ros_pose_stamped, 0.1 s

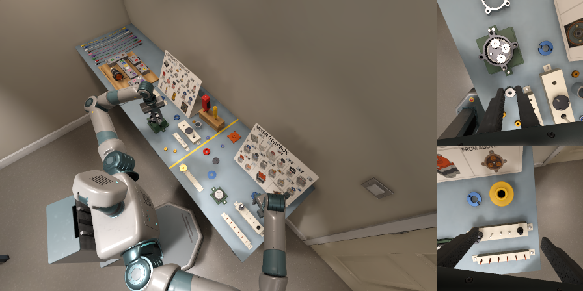R 602 -239 153, 0 0 -100, 0 -100 0, 128. L 316 544 148, 0 -1 -100, 100 8 0, 23. Base. Camera 345 -317 1173, 20 45 -87, 91 -42 -1
right_pose: {position: {x: 0.6025, y: -0.2389, z: 0.1534}, orientation: {x: 1.000, y: -0.001, z: -0.001, w: 0.000}}
right_gripper: {position: 0.1280}
left_pose: {position: {x: 0.3164, y: 0.5437, z: 0.1481}, orientation: {x: 0.679, y: 0.734, z: -0.001, w: 0.003}}
left_gripper: {position: 0.0233}
base: {forward: 0.0000, left: 0.0000, turn_left: 0.000}

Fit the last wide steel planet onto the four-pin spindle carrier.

right_pose: {position: {x: 0.6022, y: -0.2391, z: 0.1527}, orientation: {x: 1.000, y: -0.001, z: -0.001, w: 0.000}}
left_pose: {position: {x: 0.2861, y: 0.6017, z: 0.1438}, orientation: {x: 0.630, y: 0.777, z: 0.000, w: -0.001}}
left_gripper: {position: 0.0003}
